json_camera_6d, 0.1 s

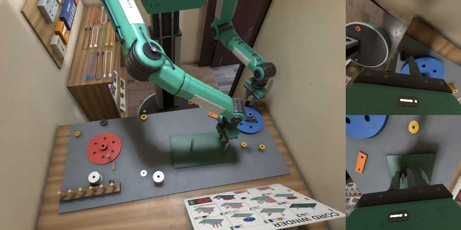R 230 99 869, 0 55 84, 25 81 -53, 18. L 411 -78 1017, 0 56 83, 46 74 -49, 31. Base. Camera 851, 0 -56 -83
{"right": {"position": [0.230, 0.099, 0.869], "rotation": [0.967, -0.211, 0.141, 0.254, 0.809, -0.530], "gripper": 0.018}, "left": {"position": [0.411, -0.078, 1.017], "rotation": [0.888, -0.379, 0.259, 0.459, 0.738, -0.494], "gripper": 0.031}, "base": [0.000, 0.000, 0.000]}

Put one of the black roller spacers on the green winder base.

{"right": {"position": [0.230, 0.112, 0.889], "rotation": [0.967, -0.211, 0.141, 0.254, 0.806, -0.534], "gripper": 0.000}, "left": {"position": [0.411, -0.072, 1.027], "rotation": [0.888, -0.380, 0.258, 0.459, 0.737, -0.496], "gripper": 0.031}, "base": [0.000, 0.000, 0.000]}
